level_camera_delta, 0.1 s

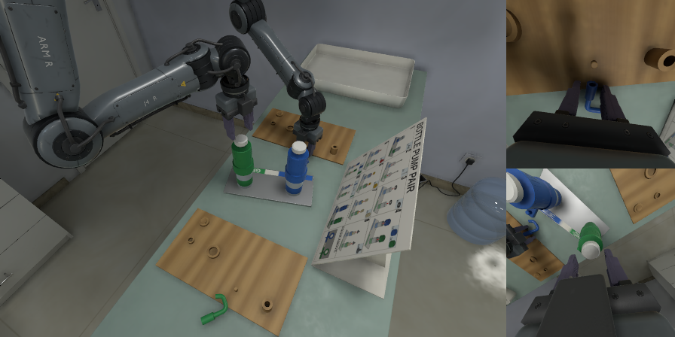R -56 471 552, 0 100 0, -78 0 -62, 51. L 170 706 694, 0 100 0, 73 0 -69, 38. Base. Camera 724, -3 76 65, 100 4 0

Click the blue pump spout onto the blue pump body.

R500500500 L500500500500500500462
